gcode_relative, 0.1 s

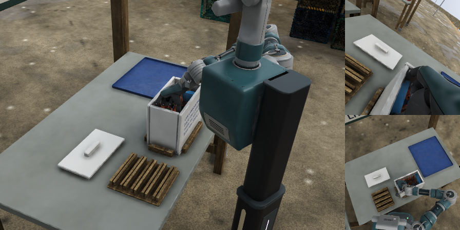R 413 -12 188, -7 12 -99, 85 53 0, 44, tips 14 6 124, 21 90 125, 6 41 64, -10 38 59, -21 38 55. Base. Camera -558 764 1063, 63 -52 -58, -61 -79 4

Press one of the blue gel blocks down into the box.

G91 G1 X2.1 Y1.2 Z-0.3 A-0.9 B0.6 C0.0 S27.2
M100 (thumb) 1.8 -1.5 0.6
M100 (index) -1.0 -0.7 1.3
